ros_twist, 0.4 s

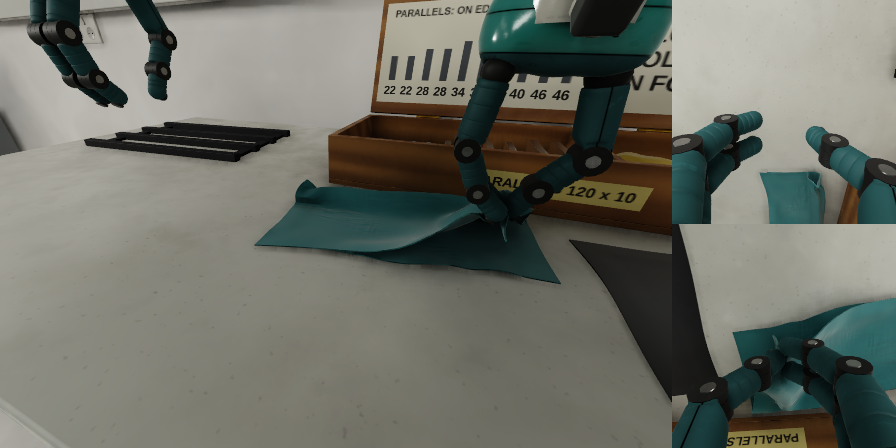R 424 -14 63, 0 3 -100, 1 100 3, 0, tips 0 -8 145, 12 4 147, -12 5 146. L 407 349 136, 1 0 -100, 100 0 1, 35, tips 0 27 146, 12 -26 147, -12 -26 146. Base. Head 22 30. Camera 188 34 156, 80 32 -50, 37 -93 0

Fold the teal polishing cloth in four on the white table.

right_twist: {linear: {x: 0.025, y: -0.010, z: -0.038}, angular: {x: 0.00, y: 0.00, z: 0.00}}
right_gripper: {position: 0.000}
right_thumb: {thumb_x: 0.000, thumb_y: 0.000, thumb_z: 0.000}
right_index: {index_x: 0.000, index_y: 0.000, index_z: 0.000}
right_middle: {middle_x: 0.000, middle_y: 0.000, middle_z: 0.000}
left_twist: {linear: {x: 0.000, y: 0.000, z: 0.000}, angular: {x: 0.00, y: 0.00, z: 0.00}}
left_gripper: {position: 0.036}
left_thumb: {thumb_x: 0.000, thumb_y: 0.000, thumb_z: 0.000}
left_index: {index_x: 0.000, index_y: 0.000, index_z: 0.000}
left_middle: {middle_x: 0.000, middle_y: 0.000, middle_z: 0.000}
cmd_vel: {linear: {x: 0.000, y: 0.000}, angular: {z: 0.000}}
head: {pan: 0.00, tilt: 0.00}
